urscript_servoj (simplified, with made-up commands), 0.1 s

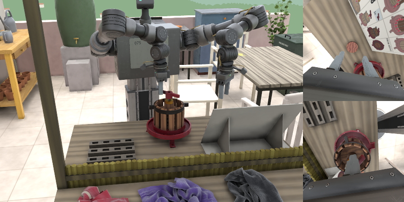R joints 118 -2 -98 123 -66 17 134, 342 5 244, 0 1 -100, -99 11 0, 0. L joints 125 46 -123 129 -70 14 28, 418 315 229, 0 0 -100, 64 -77 0, 56. Torso joints 748. Base. Camera 1662 -349 802, -89 21 -41, 23 97 -2
right: servoj([2.0536, -0.0418, -1.7179, 2.1524, -1.1575, 0.3040, 2.3364])
right: rq_move(255)
left: servoj([2.1835, 0.8111, -2.1504, 2.2581, -1.2244, 0.2503, 0.4921])
left: rq_move(126)
set_torso([0.748])
set_base([0.000, 0.000, 0.0000])

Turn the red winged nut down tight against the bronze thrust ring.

right: servoj([2.0556, -0.1639, -1.6774, 2.0949, -1.1583, 0.3180, 2.4119])
right: rq_move(254)
left: servoj([2.1831, 0.8116, -2.1510, 2.2570, -1.2244, 0.2497, 0.4905])
set_base([0.000, 0.000, 0.0003])
